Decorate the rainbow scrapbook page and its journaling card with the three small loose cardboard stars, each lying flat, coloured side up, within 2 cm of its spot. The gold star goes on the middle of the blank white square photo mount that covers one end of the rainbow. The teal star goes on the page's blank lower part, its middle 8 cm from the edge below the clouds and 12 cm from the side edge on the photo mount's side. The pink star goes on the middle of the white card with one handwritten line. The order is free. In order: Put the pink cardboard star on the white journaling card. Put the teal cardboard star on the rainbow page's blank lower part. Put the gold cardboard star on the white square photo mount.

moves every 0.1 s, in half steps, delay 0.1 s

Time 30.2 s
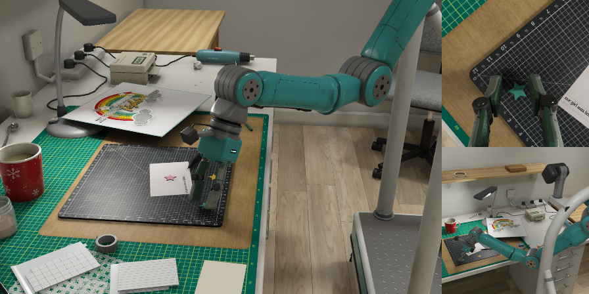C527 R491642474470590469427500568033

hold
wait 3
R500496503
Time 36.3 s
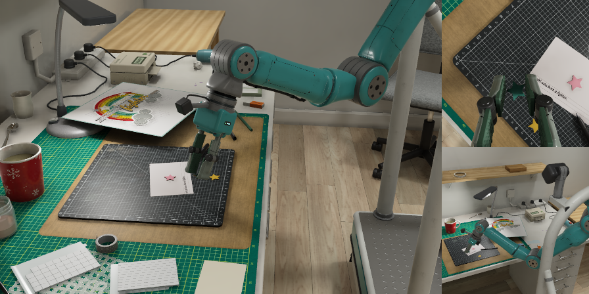C527 R488632489469590470431500573025

R475488602500514500500
R477488604500514500500
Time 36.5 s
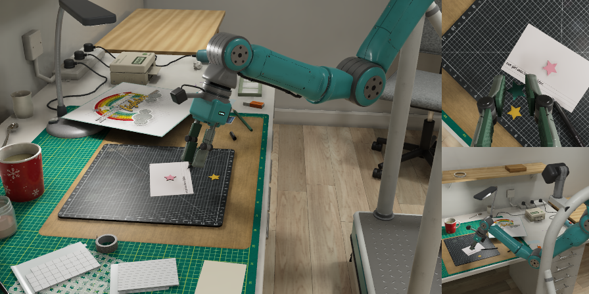C527 R485631500468590472435500576025

R477488604501514501500
R475486602503516500500
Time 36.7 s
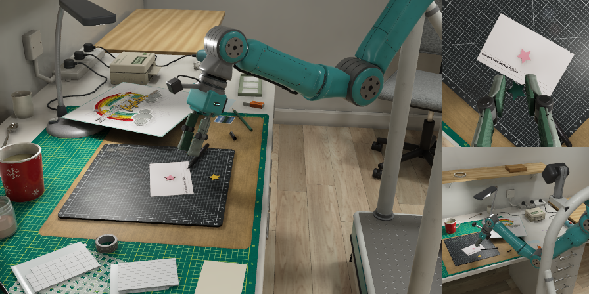C527 R482630512466590473439501579025

R475488602501516499500
R475488602500516500500
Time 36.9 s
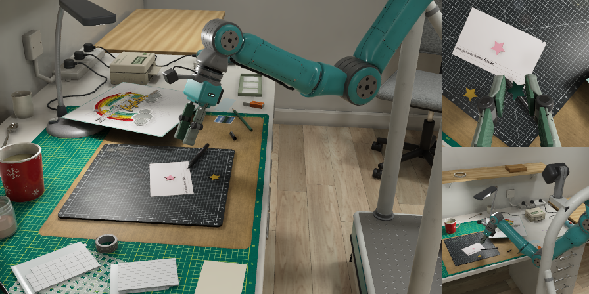C527 R479629523465590476444500583025

R475488602500516500500
R475490602501516499500
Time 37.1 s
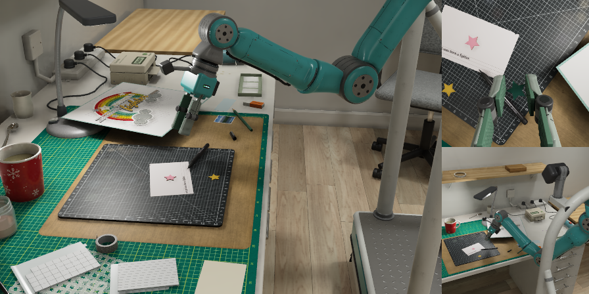C527 R476628534463590478449501586025

R475490605503516500500
R475492605501516501500
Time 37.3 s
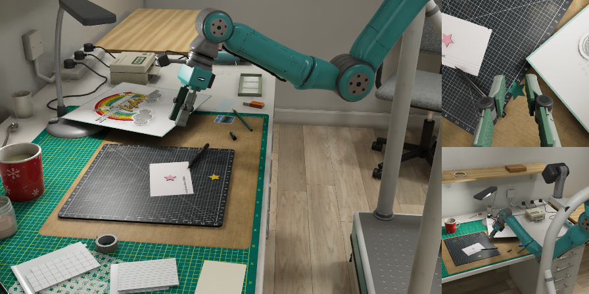C527 R474627545463591480454501589025

R477494604500516500500
R475494602500516500500
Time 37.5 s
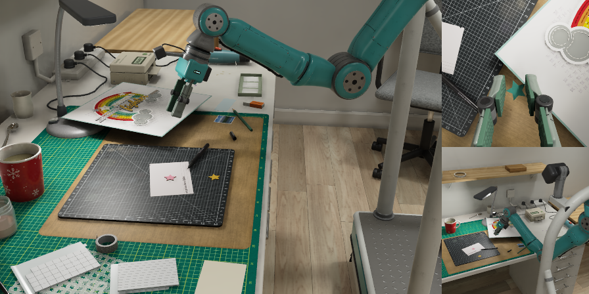C527 R471627557461591482459501591025

R475494602501516501500
R475496602501516501500
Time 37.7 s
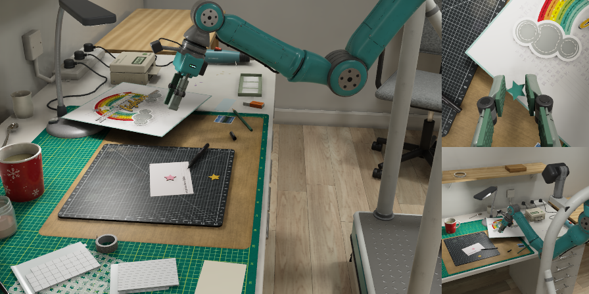C527 R468626568460591484465501594025

R478498600501516501500
R482498586501514499500
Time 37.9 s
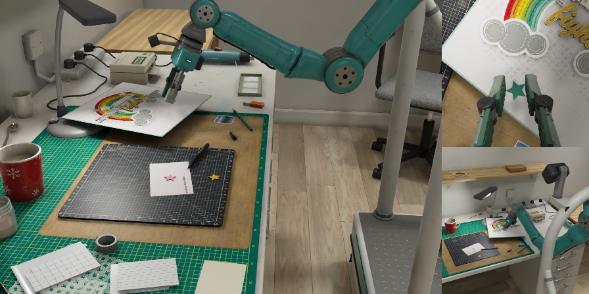C527 R465626579459590487471501596025

R487496567501510499500
R492496538
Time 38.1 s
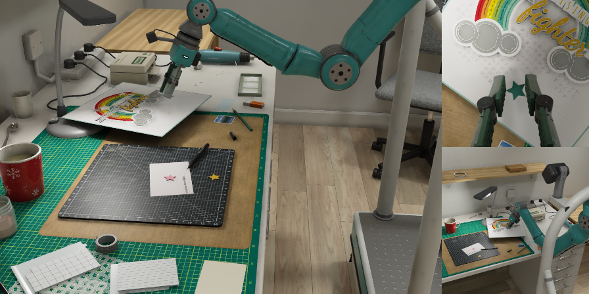C527 R463626588459591489475500597025

hold
hold
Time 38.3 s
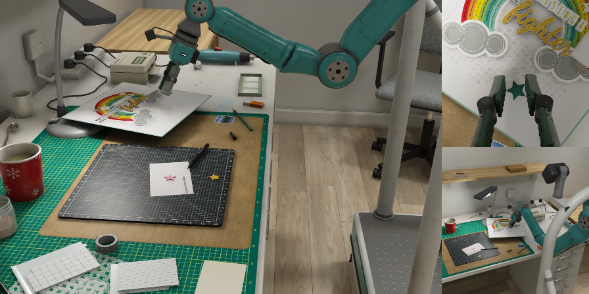C527 R462626591459591490476500597025

R503496500
R503500500
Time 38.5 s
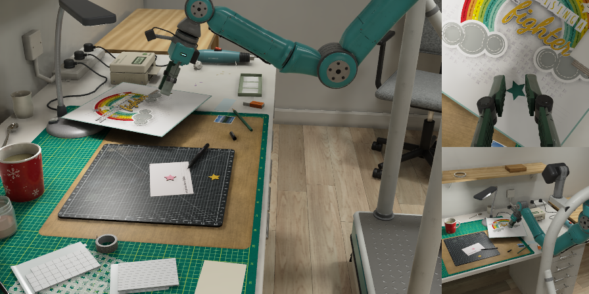C527 R462626591459591490476500597025

R503516497
R503532497
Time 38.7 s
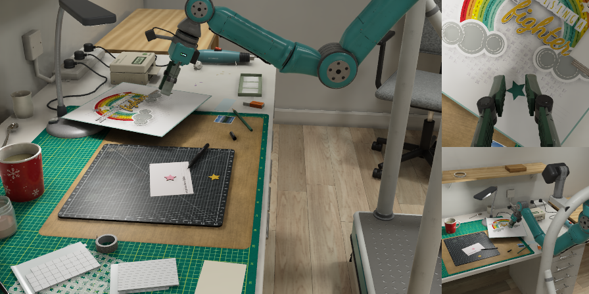C527 R462627591459591490476500597025

R503532497
R504526499
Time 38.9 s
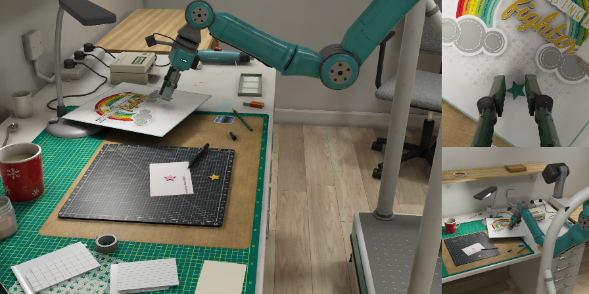C527 R462631591459591490476500597025

R503518500
R501510501499500501510
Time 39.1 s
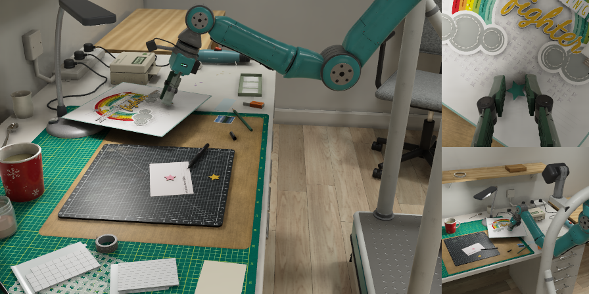C527 R463634591459591490476500597025

R501502501500500500508
hold
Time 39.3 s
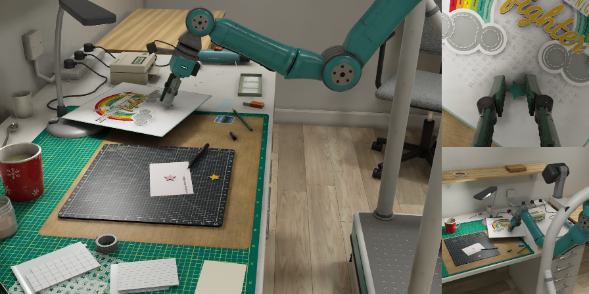C527 R463635591459591490476500597025

R501496499
hold
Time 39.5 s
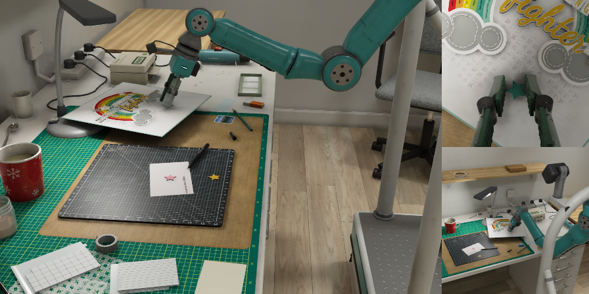C527 R463635591459591490476500597026

hold
hold
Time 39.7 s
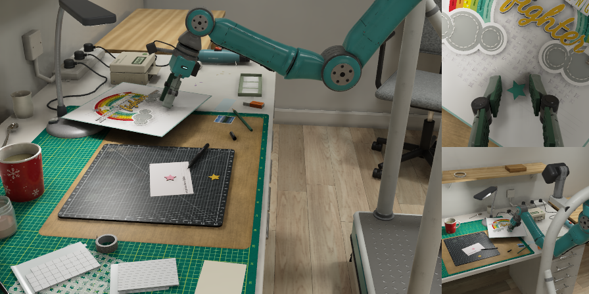C527 R463635591459591490476500597033

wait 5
R501498499
hold
hold
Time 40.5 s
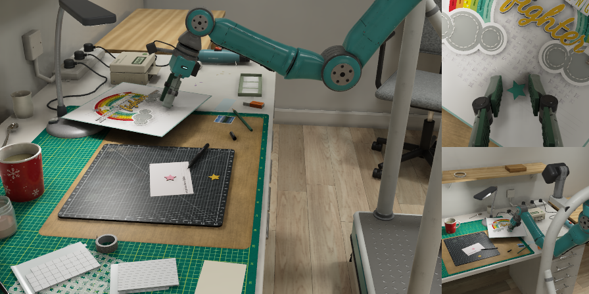C527 R463635591459591490476500597033

hold
R504472496
R509450486499498501500
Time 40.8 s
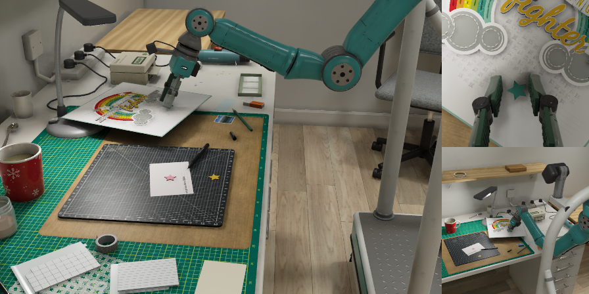C527 R463635591459591490476500597033

R521452458500492500500
R535470426500486500500
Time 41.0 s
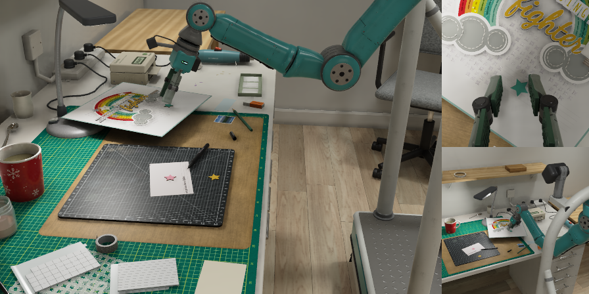C527 R463630589459591489476500597033

R543486408500482500500
R544496404500480500500
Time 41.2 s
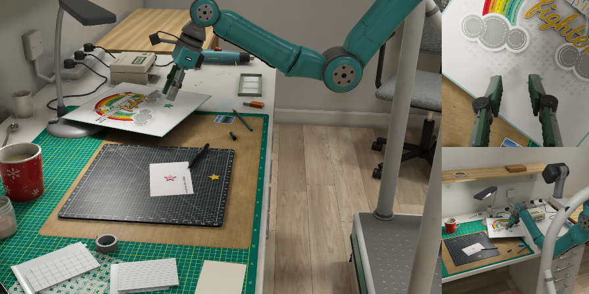C527 R467626581459591488471500596033

R546500402500480500500
R547500401500480500500
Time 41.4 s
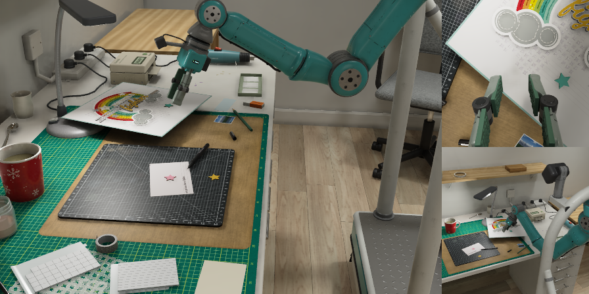C527 R471626571460591485464500593033

R547502401499478499500
R548508403499478499500
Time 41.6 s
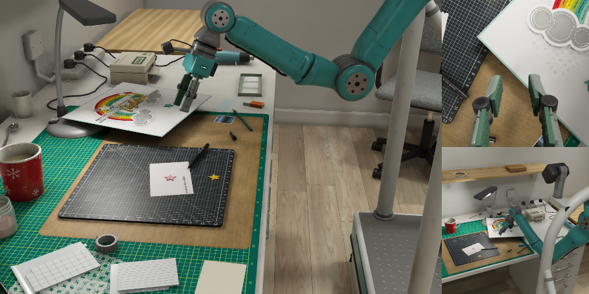C527 R476626560461591482457499590033

R547510404500480500500
R546510402500480500500
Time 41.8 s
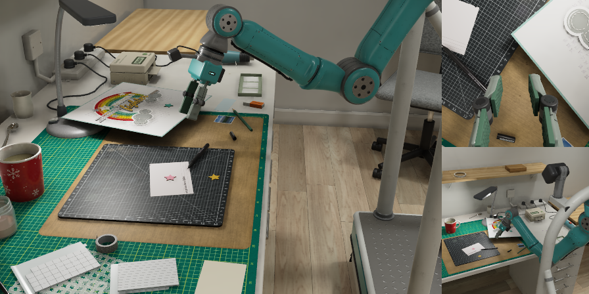C527 R481627549463591479450500586033

R546512402499478499500
R547512404499478499500
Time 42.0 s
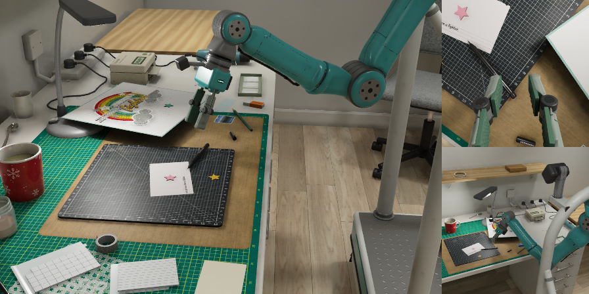C527 R486629539465591477443499582033

R547510404497478500500
R544510407499480501500
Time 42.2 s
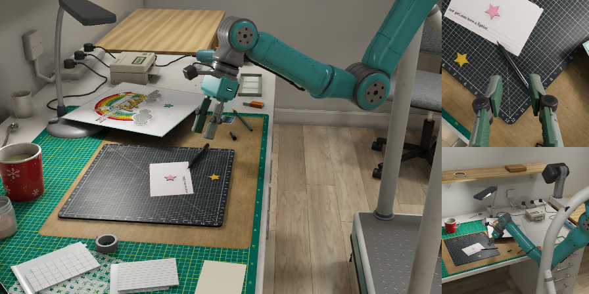C527 R491631528468591474437500578033

R539510419500482500500
R532508437499486499500
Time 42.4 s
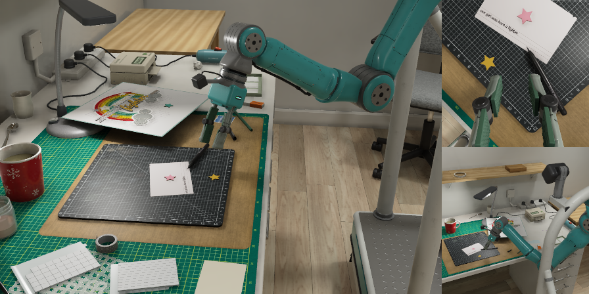C527 R496632518469591471431499573033

R518502464499492499500
hold
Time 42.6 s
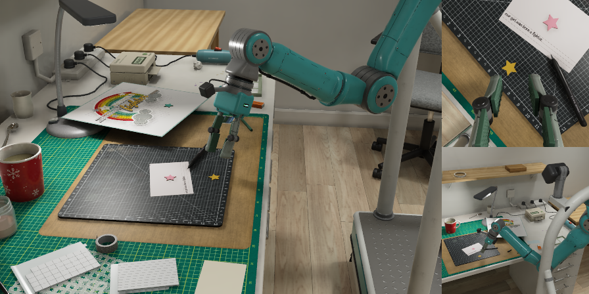C527 R499633510471591470427500569033

hold
hold
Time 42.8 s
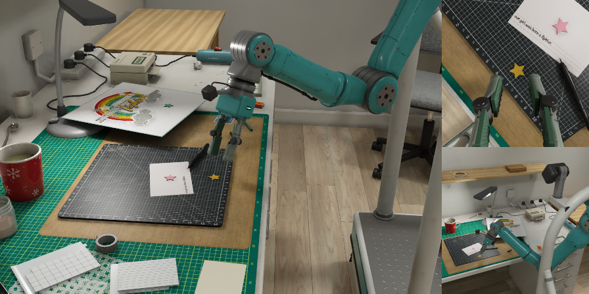C527 R500633508472591470426500568033

hold
hold
hold
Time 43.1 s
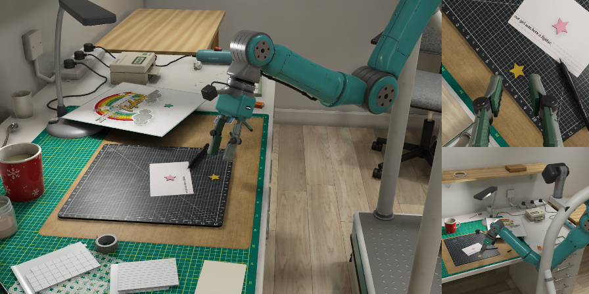C527 R500633509472591469426500568033

hold
R489516488
R477534475
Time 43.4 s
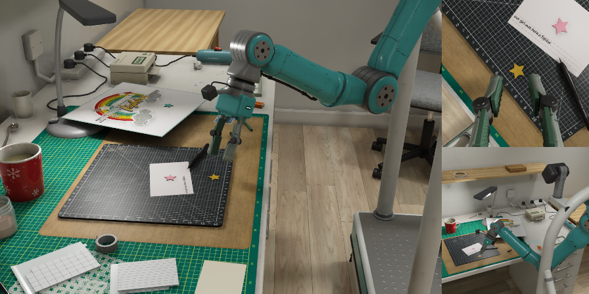C527 R500634508472591469426500568033

R478536477
R489530486
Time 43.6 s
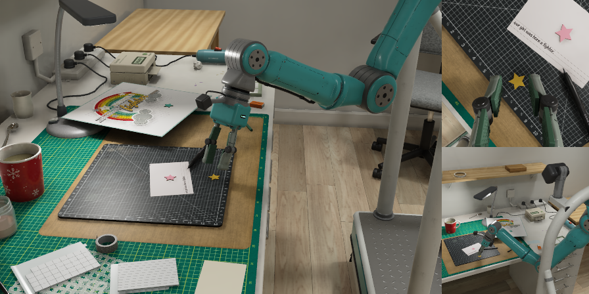C527 R497638505472591469426500568033

R496516493
hold
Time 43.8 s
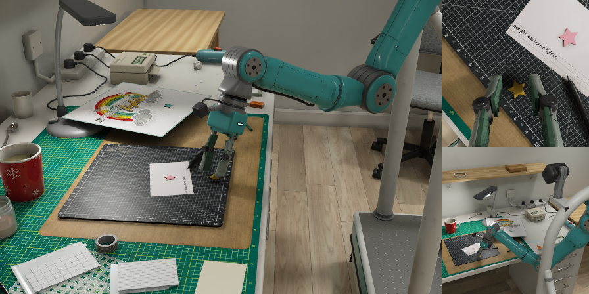C527 R496642504472591470426500568033

hold
hold
hold
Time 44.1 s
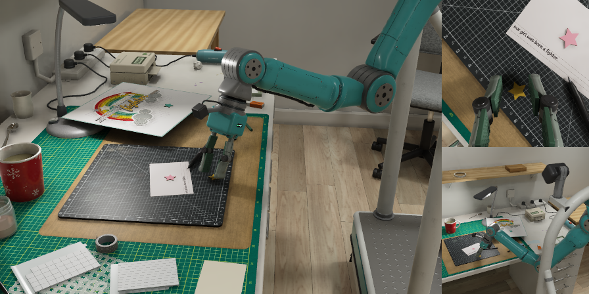C527 R495642504472591469426500568033

R501498501
R503502503
R504508504
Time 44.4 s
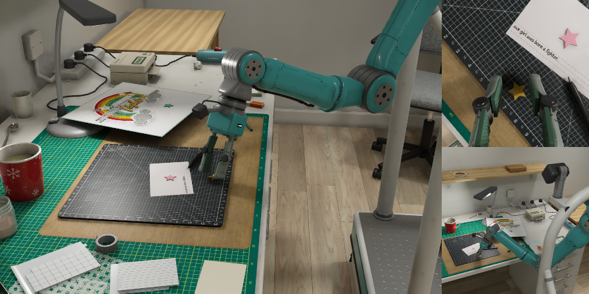C527 R495642504472591469426500568033

R504510504
R503510503
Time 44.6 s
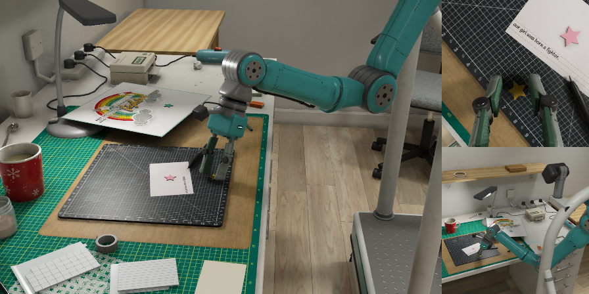C527 R496643504472591469426500568033

R501506501
hold
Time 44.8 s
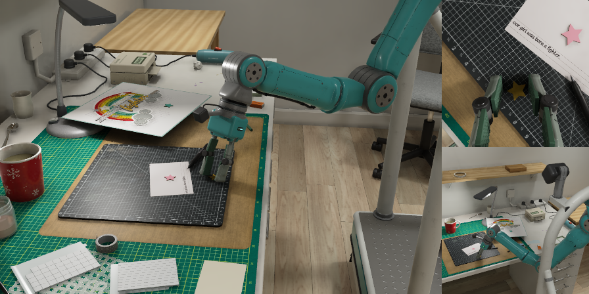C527 R496644504472591469426500568033

hold
R501504501500500500490
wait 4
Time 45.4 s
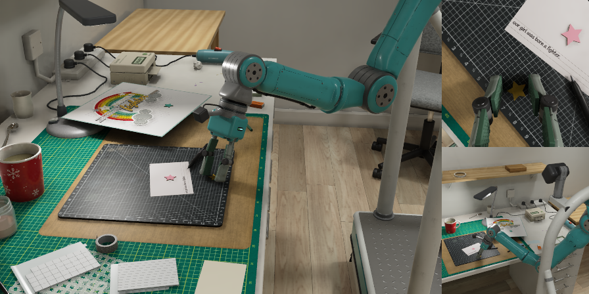C527 R496644504472591469426500568033

R503504500500500500495
R501504501500500500497
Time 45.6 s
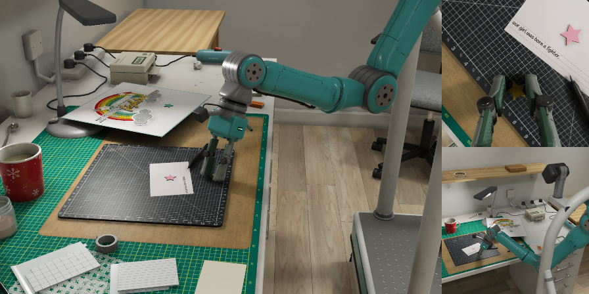C527 R496644504472591469426500568025

hold
hold
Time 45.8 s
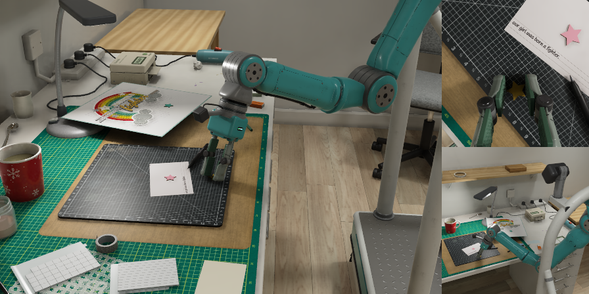C527 R496644504472591469426500568025

R503504500500500500496
R503504500500500500509
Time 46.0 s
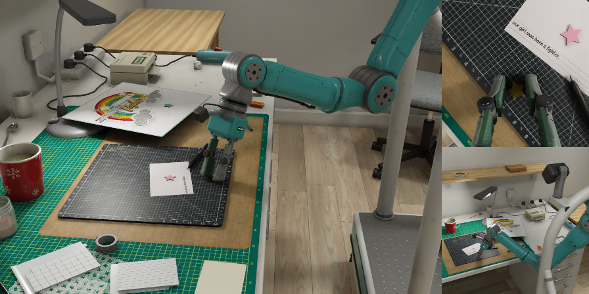C527 R496644504472591469426500568025

hold
hold
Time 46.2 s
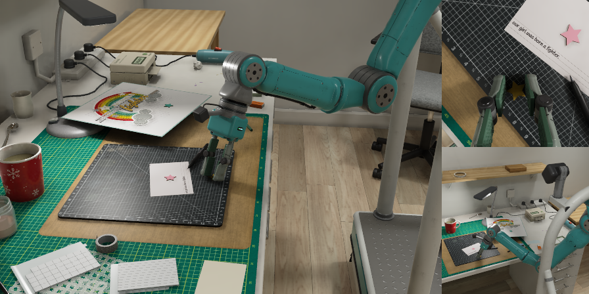C527 R496644504471591469426500568024

hold
hold
